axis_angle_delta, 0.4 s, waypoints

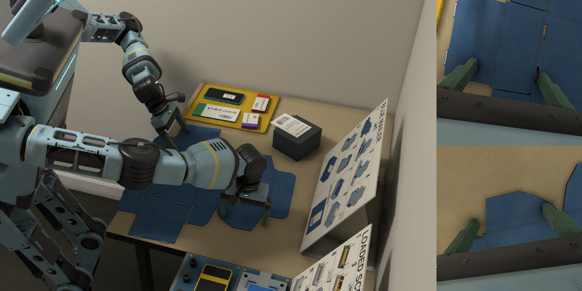R 615 -106 15, -5 -2 -100, -98 18 4, 110. L 391 229 18, 49 -9 -87, -19 -98 0, 105. Base. Camera 623 -1145 1131, -6 77 -64, 100 7 0

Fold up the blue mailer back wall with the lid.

right position: -0.5 0.1 -0.3; rotation: 0.09 0.98 0.17 0.9; gripper: 11.0
left position: 0.1 0.1 -1.2; rotation: 0.26 0.97 0.02 0.4
base: 0.0 0.0 0.0
